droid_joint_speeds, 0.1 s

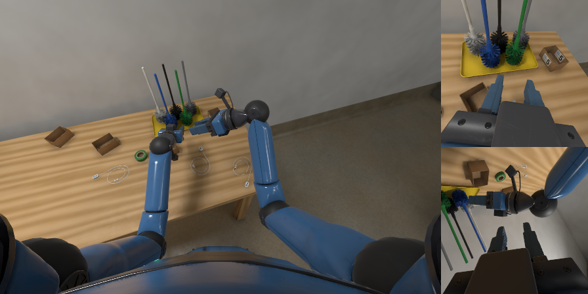R joints -15 22 113 54 -94 160, 522 86 1162, 15 87 -47, -90 32 30, 32. L joints -1 7 107 1 -57 -1, 651 203 1004, 84 -3 -55, -4 -100 0, 40. Torso joints 726. Base. Head 0 55. Camera 103 0 1641, 57 0 -82, 0 -100 0

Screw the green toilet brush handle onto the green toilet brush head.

done
